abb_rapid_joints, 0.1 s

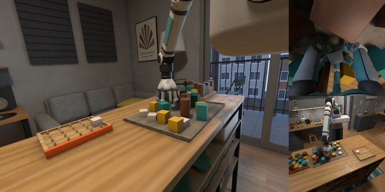R joints 21 64 74 0 41 -95, 651 -230 33, 0 0 -100, 29 96 0, 41, tips 0 -28 147, 28 -9 147, 17 24 147, -17 24 147, -28 -9 147. Torso joints 831. Base. Camera 122 285 257, 81 -55 -22, -58 -81 -8
MoveAbsJ [21.4,64.1,74.4,0.1,41.4,-94.8], vmax, fine, tool0;
g_MoveTo 41.2;
Set_thumb [0.0,-27.7,146.9];
Set_index [27.8,-8.9,146.8];
Set_middle [17.3,23.5,146.9];
Set_ring [-16.8,23.6,146.7];
Set_little [-28.2,-9.0,147.0];
Set_torso [830.5];
Set_base [0.0,0.0,0.0];

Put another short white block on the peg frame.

g_MoveTo 24.6;
Set_thumb [0.0,-20.7,143.9];
Set_index [18.9,-6.9,142.9];
Set_middle [11.3,15.6,142.9];
Set_ring [-11.8,15.6,142.8];
Set_little [-20.2,-7.0,143.2];
